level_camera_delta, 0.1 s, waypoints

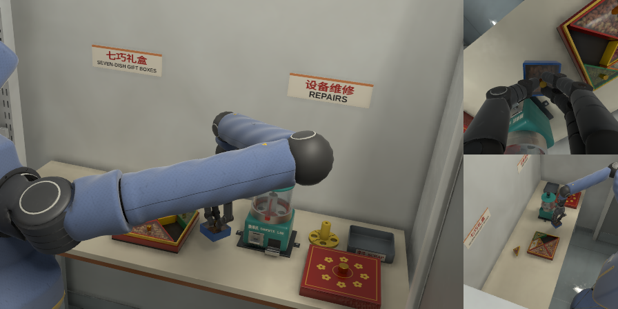R 19 888 1437, -7 99 9, -61 -12 78, 2, tips 0 -13 177, 15 11 178, -15 11 179. Base. Camera 1012, 3 41 91, 100 -8 0

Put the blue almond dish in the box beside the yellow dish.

R450490530500507500498t500505498i500498499m500495498 B500500500
